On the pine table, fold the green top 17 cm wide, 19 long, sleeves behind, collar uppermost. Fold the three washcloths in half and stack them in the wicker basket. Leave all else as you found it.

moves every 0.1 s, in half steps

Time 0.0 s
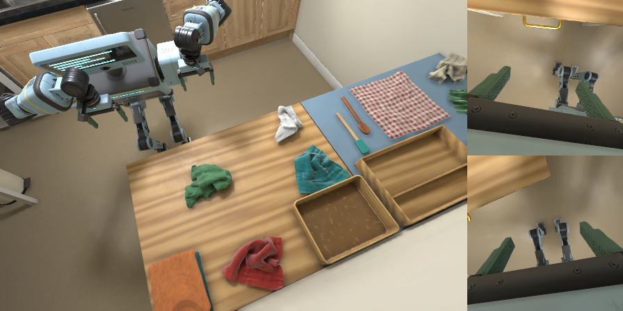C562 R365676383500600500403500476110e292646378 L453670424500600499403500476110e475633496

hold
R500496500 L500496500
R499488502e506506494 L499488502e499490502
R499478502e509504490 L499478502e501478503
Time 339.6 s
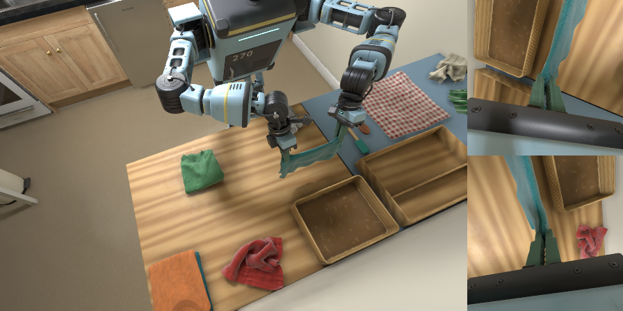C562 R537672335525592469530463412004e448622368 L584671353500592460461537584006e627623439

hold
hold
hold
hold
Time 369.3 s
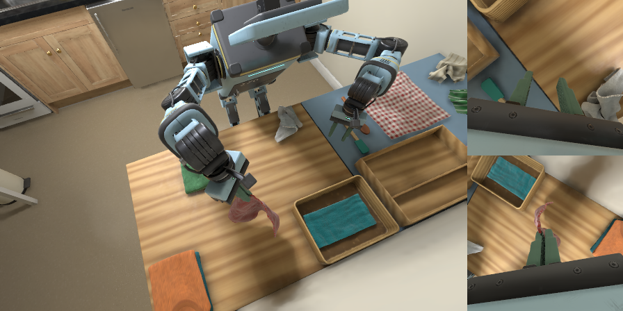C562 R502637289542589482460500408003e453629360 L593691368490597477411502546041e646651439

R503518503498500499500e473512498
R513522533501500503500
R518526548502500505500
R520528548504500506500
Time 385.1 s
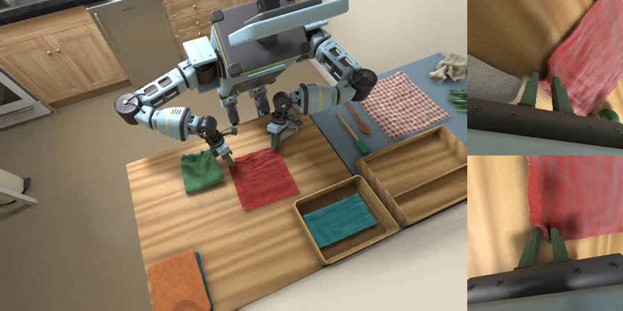C562 R486720355538588472546455423020e390662389 L534719373492588452442457431022e615663410

R500498500 L500498500502502501500
R499490497506500502503 L502488501503508497503
R497480497512500507504 L504476501507514492504
R497474497515500510500 L503470503508518490500
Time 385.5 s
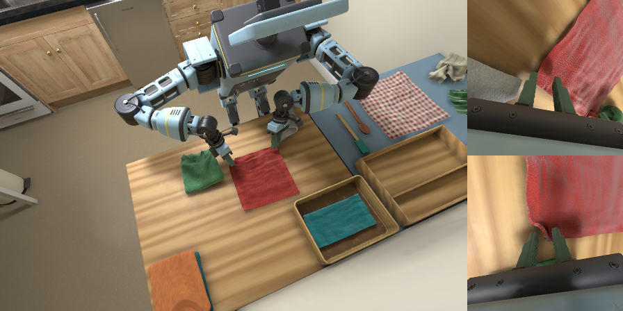C562 R486717355535591477547461421024e391662387 L535716374492590456435462434026e616661410

R498474495513502510503 L504472501508520490500
R501480487514502508500 L505482493505524491500
R503488475513504510503 L505490487503530493500e505480504
R506490468512506509500 L505494483504532491500
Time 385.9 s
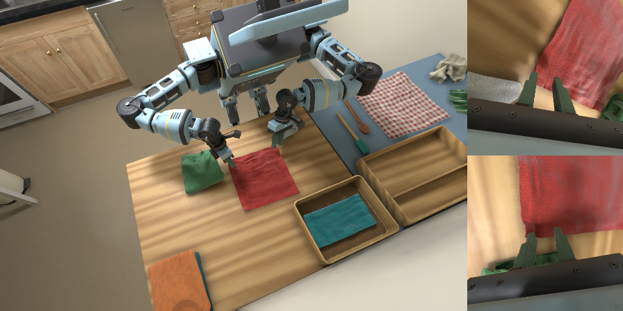C562 R486713351528595485547473416030e395660382 L536712372490592461421469447026e617656410

R508490469512506509503e529490469 L505494483502532490504
R505490470512506509500e531486469 L504494484501532492500
R505492470512504509503 L506496485501530492503
R506492468512504509500 L508498484504530491500
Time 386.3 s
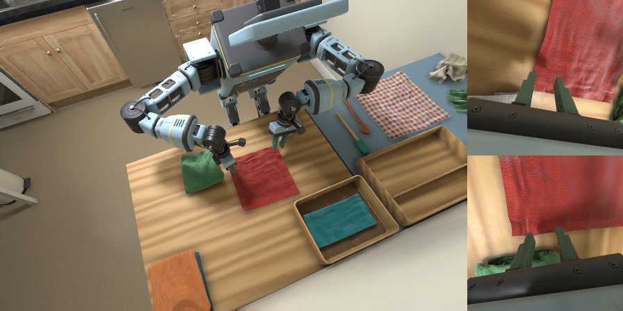C562 R487711344522597493546483413036e402658376 L537711369488593465409475466031e617654411

R508492469510506508500 L505492483502532490500
R509500471508506507500 L505496483501532492500
R508508473508506507504 L506496485501532492500
R510512474506506507500 L506496485502532490500
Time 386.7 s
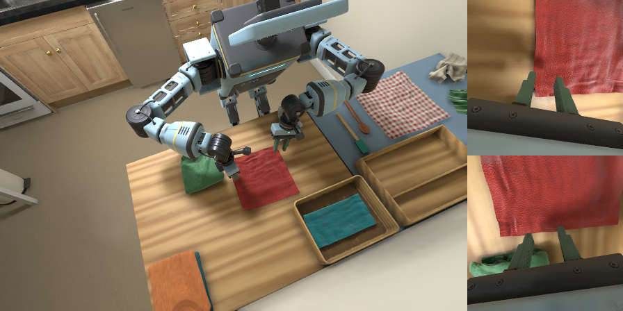C562 R489711338516599498542492410040e408658370 L538710365486594470402482489031e617653411

R510512474506506507500 L506494485502532490504
R511512472506506507500 L506494485501530492500e493492497
R511512472506506507504 L507496483501530492500e494492498
R510512474504506506500 L507496483502532490500e494492498
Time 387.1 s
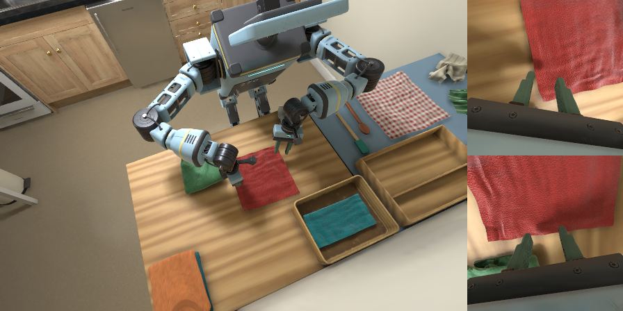C562 R492714332511599502539498408044e415658366 L539709362487596474401489511035e616652411

R508512475505506504500 L506496485504532491500
R504506484503504503500 L504500484502532494500
L501506486500532496503
L502508484500532496500
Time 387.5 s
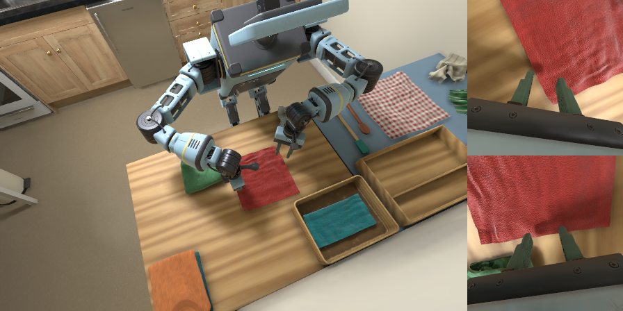C562 R493715330509599504537500407044e419658364 L540709358486596478406494535038e615652410

L501506486501532496500
L502508484501532496500
L502508484500532496500
L502508484500532496500
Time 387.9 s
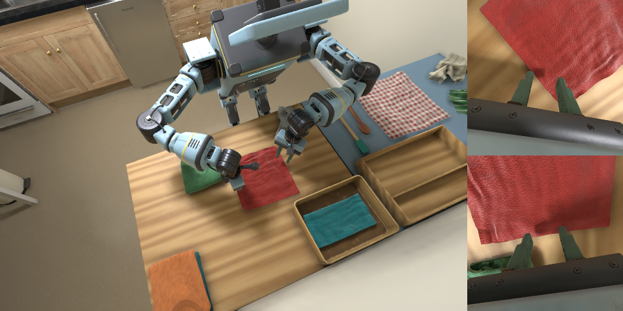C562 R493715330510599504537500407044e419658364 L541711355484597482417496556038e613655409

L501506486499532497503e490502494
L503508486501532498500
L504508484501532496500
L504508484501534496500
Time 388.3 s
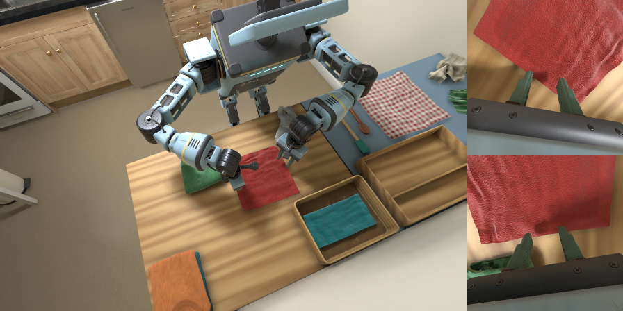C562 R493715330510599504537500407044e419659364 L541712352483598487433498574041e611656408

L502506484500534496500
L504506484500532496500
L503508486500532496503
L503508486501532496500
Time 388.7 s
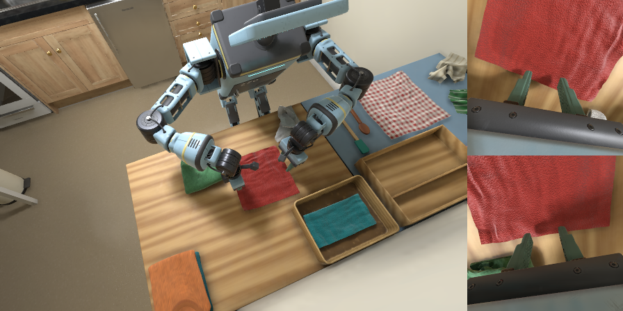C562 R493715330510599504537500407044e419659364 L542714349483598491450499587044e608658406

L501506486501530498500
L502504490499518497500
hold
L500500500500500500500
hold
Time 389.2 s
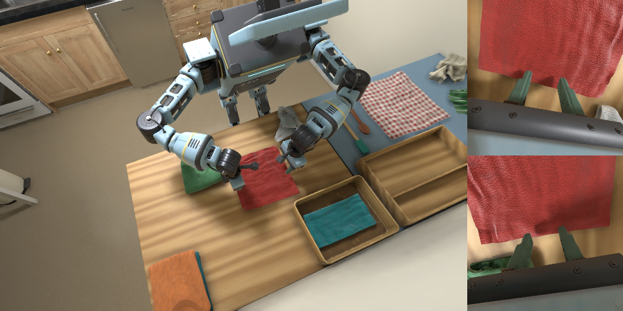C562 R493715330510599504537500407044e419659364 L542715347484598494463500593044e606659405

hold
hold
R503516503500502500500 L500514500500504500500e498498499
R504532506500506500500 L499530502500506500500e498508499
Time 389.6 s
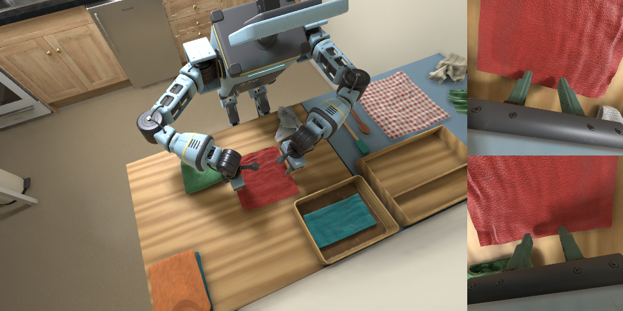C562 R493717330510599504535500407044e419659364 L542717347483598494465500594044e605659405

R503540508500508500500 L497536503500506500500
R502534507500506500500 L499534504500506500500
R500522504500504500500 L499520502
hold
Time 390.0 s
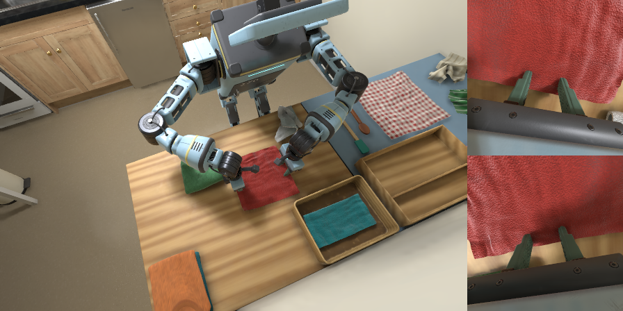C562 R493723331510599503532500405044e419662364 L542722347483598494468500595044e605662405

L500504500
hold
R500504500500500500490 L500504500500500500490
R500504500500500500490 L500504500500500500490
hold
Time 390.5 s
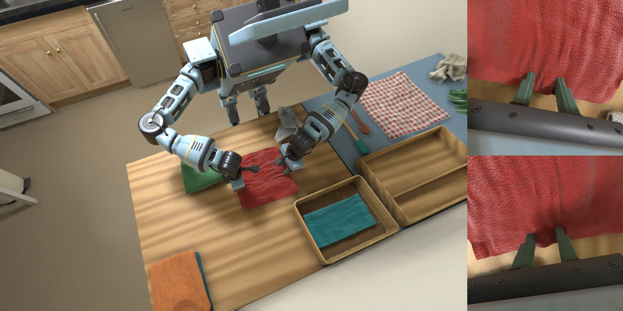C562 R493723331510599503531499405034e419662364 L542722347483598494468500595034e605662405

hold
R499502502502500501492 L500504500500500500492
hold
R500504500
hold
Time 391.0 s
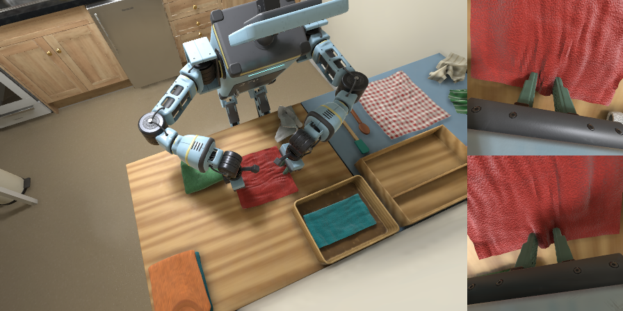C562 R493723331510599503531500405026e419662364 L542722347483598494468501595027e605662405

R500502500500498500492 L500504500502500501490
L500504500502500501490
L500504500500500500503
hold
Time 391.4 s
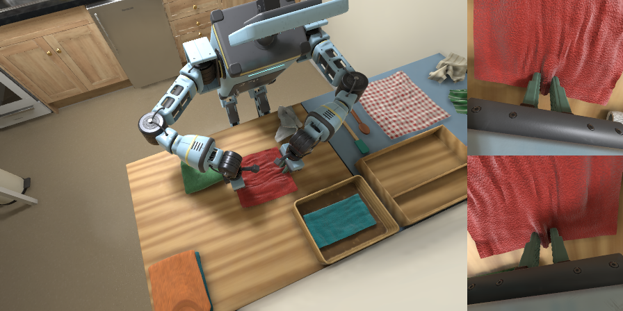C562 R493723331510599503532500405018e419662364 L542722347483598494468500595019e605662405

R500504500500500500492 L500504500500500500490
L500504500502500501490
L500504500502500501490
hold
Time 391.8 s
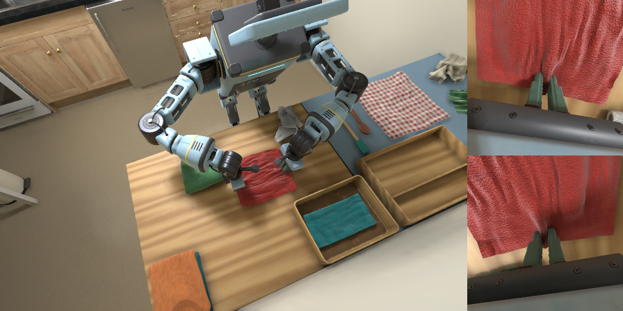C562 R493723331510599503532499405011e419662364 L542722347483598495468500595009e605662405

L500504500500500500503
R498504499502500501496 L500504500500500500497
L501504498500500500495
hold
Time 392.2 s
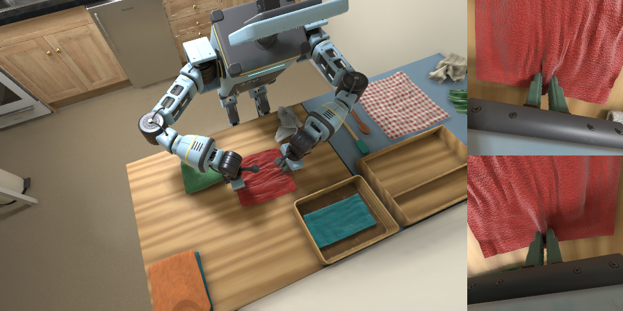C562 R493723331510599503532500405006e419662364 L542722347483598494469500595012e605662405

hold
R500504500500500500500
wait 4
L500504500
hold
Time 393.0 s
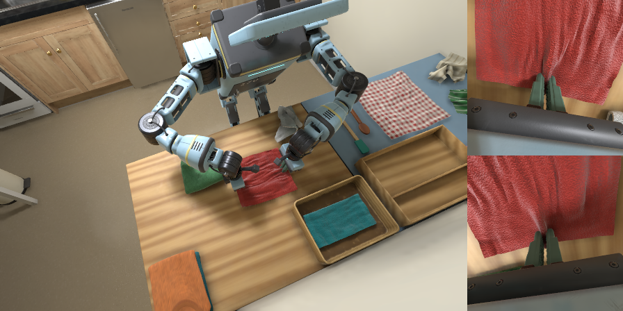C562 R493723331510599503532500405006e419662364 L542722347483598494469500595006e605662405

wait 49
R500490500 L500490500
R500476500 L500476500
R501468498 L501468498
R500462500e497480501 L501462498
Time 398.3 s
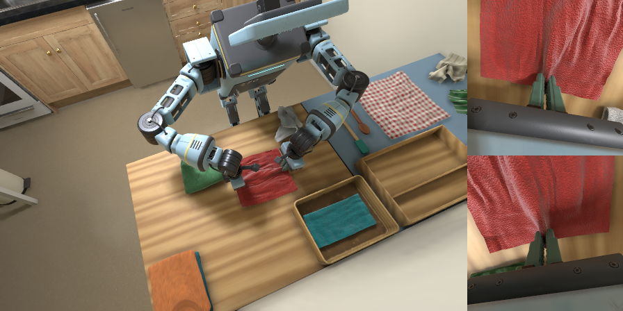C562 R493719331510599503532500405006e419660364 L542718347483598494469500595006e605661405

R501446498497498497500e494476504 L503446499497496497500
R505430498493496495500e494472504 L504430501493492495500
R506422496491494495500e497472503 L504422500491492495500
R510426497493494495500e499474502 L508426501493492495500
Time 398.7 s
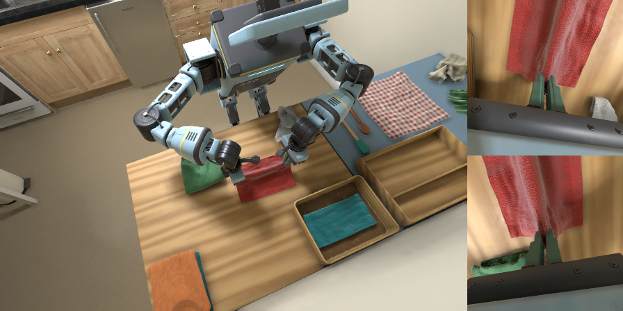C562 R494705331512599499534495406006e417655365 L542705347486599490465505593005e606653406

R526428495490496494500e508474497 L524426499490494494500
R543434495487500495500e523472492 L540434501487496495500
R551438496487502495500e530472488 L549440500487496495500
R551438496485502494500 L549438500487498495500
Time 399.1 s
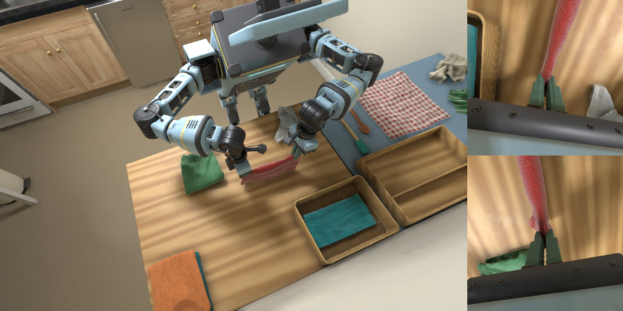C562 R502690330517598491535486407006e421649363 L550690347490598481461514591005e612644410

R549440495485502494500 L547438501485498494500e532458528
R552442494485502494500 L550442498485498494500
R568452486483502493500 L568454490486496492500
R585466480481502493500 L585468480484496492500
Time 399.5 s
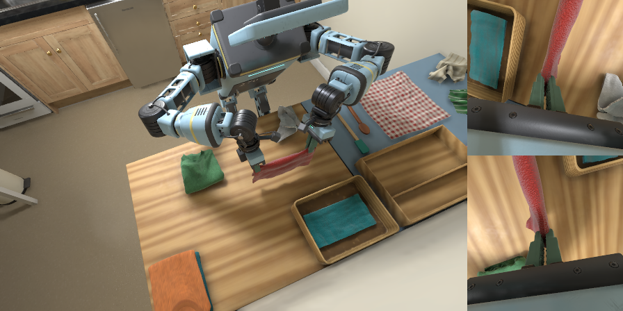C562 R514678329521596480532474409006e430643361 L561678347495595470461526588005e619637416

R594474474481502493500 L594474474481496493500
R594474472481502493500e576476487 L594474474481498493500
R592472474481504493500 L594474474481498493500
R591474471480504492500 L593476472480496492500e536496533
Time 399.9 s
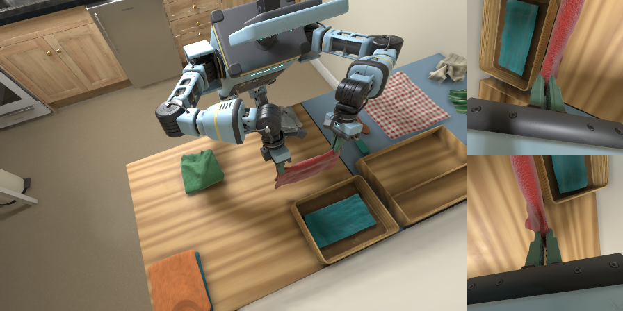C562 R531673324524592468530462412006e446639357 L579672342500591459461538584005e629637423

R579484456480502492500 L579484456480496492500e524502522
R564494439480502492500 L564494439482496491500e505506504
R555500429481502493500 L557502432482496491500
R554500427481502493500 L557500430481496493500
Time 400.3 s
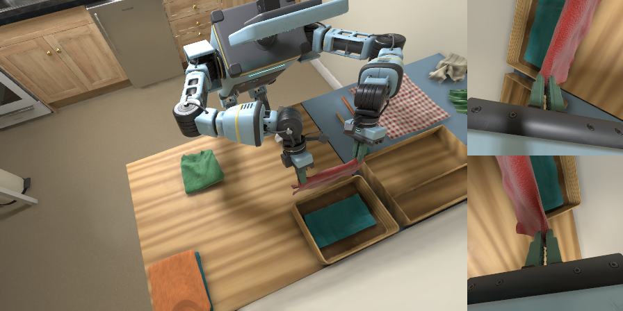C562 R549670312529584454525447419006e460638357 L596670329507583445461553575005e631638425

R557500430480502492500 L558500433481498493500
R555500431479502492500 L556500434481498493500
R541504434480502492500e542508503 L542502437480496492500
R527506437480502492500 L528506440480496492500
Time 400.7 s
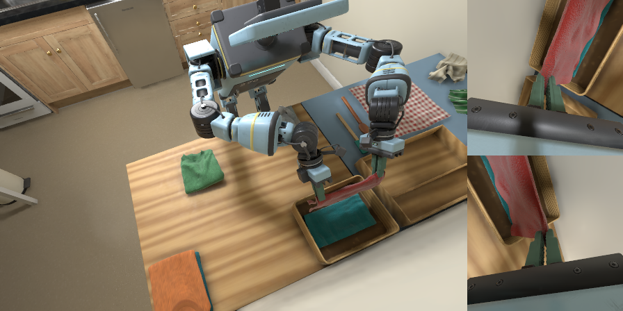C562 R560670299532576444521437426006e471641357 L607669317512576436462563568005e629642422

R519508441478504491500 L521508442480496492500e481510482
R521510442480504492500 L523510442480496492500
R521510442480502492500 L522508444480496492500
R523506442480502492500 L522508444480496492500
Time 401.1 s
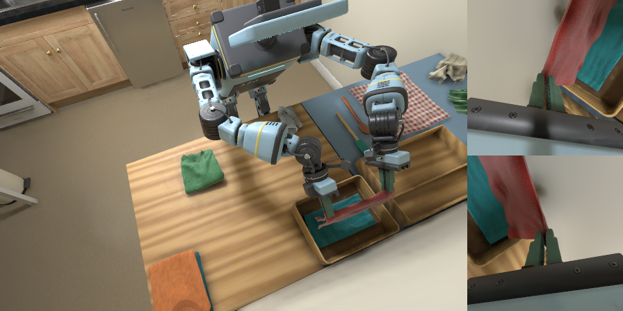C562 R565672285535564431515424437006e477645357 L613671303518564425465576555005e625645417

R520508443480502492500 L522508444480496492500
R519512445480502492500 L521512446480498490500
R516528455483502493500 L519528456484498492500
R512544464489502496500 L516544465489498496500
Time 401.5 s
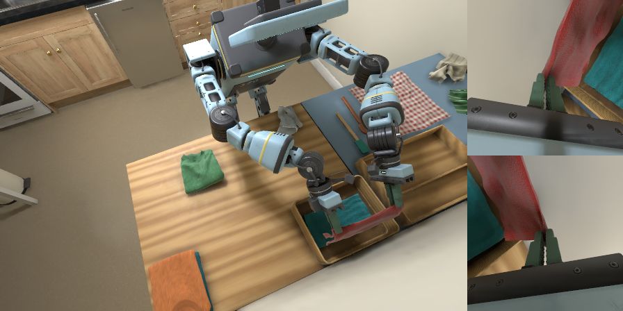C562 R569674275537553424510416447005e485651359 L617673292523553418469584545005e619651412

R512552468491502496500e533534509 L512552470491498496500
R511550472491502496500e532530510 L510550474491498496500
R505532483 L507532483
L502512494
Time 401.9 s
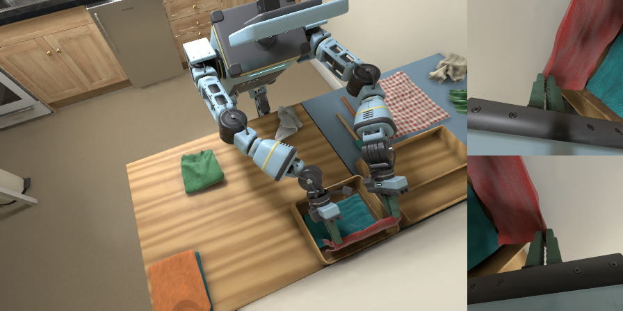C562 R572685268537547420507412452005e491657360 L619684286525547415470587539005e615658409

hold
hold
hold
hold
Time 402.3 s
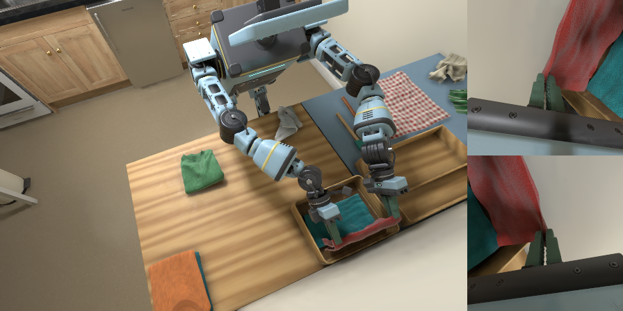C562 R572685268538547420507412452005e491657360 L619684286525547415470587539005e615658409

hold
hold
hold
hold
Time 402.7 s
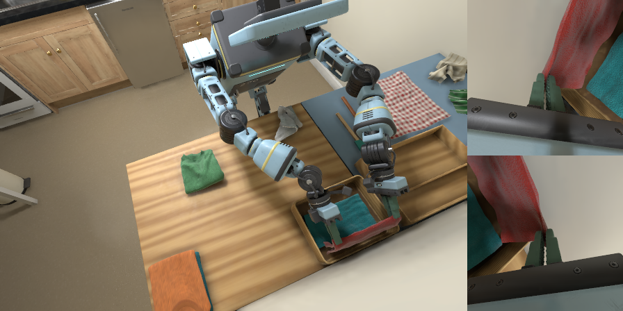C562 R572685268538547420507412452005e490657360 L619684286525547415470587539005e615658409

hold
hold
hold
hold
